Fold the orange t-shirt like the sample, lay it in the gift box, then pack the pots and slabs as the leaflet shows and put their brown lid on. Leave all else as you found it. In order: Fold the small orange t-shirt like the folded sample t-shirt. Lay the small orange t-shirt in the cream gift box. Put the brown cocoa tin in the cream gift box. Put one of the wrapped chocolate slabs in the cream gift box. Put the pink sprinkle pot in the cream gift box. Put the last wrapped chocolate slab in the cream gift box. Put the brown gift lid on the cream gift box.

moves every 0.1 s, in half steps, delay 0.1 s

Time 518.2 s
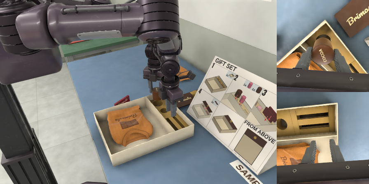C532 R516646433500600500538500407030e502533374 L505654484500600500592500461047e445553516

L496514499
L498516499
L498518499
L498518499502500499500
L498516499
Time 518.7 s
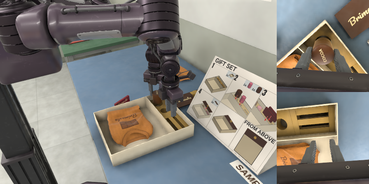C532 R516646433500600500538500407030e502533374 L505658484500600500592500461047e445555515

L498510499500500500500
hold
hold
hold
L498498499
L498504499
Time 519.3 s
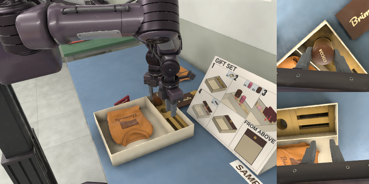C532 R516646433500600500538500407030e502533374 L505660484500600500592500461047e446557513

L496508499
L496510501
L496510501
L496510501
L496508499
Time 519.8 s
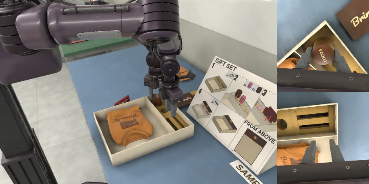C532 R516646433500600500538500407030e502533374 L505663484500600500592500461047e446558512

L496508499
L498510501
L498510501
L496508501
L496508501
